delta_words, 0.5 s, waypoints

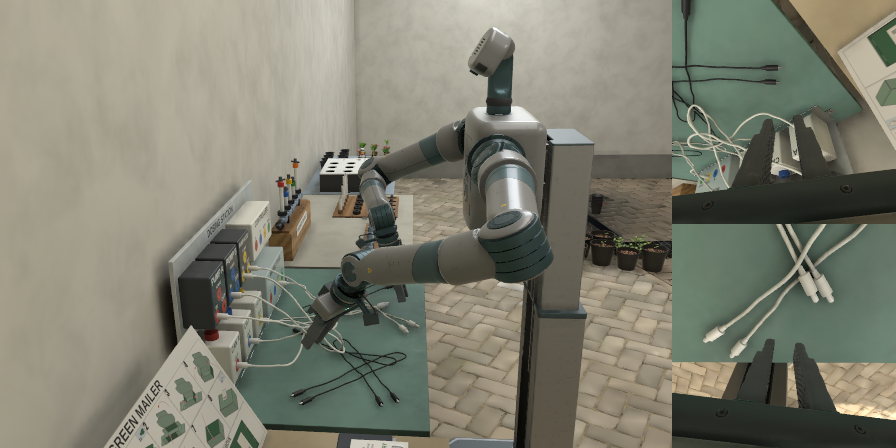R 181 823 1787, 24 97 -6, 28 -1 96, 25. L -72 693 1282, -43 82 38, -66 0 -75, 25. Base. Camera 887, -1 31 95, 100 3 0

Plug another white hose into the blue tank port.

R left 8 near 94 cw 43 L right 0 ccw 1 B500500500
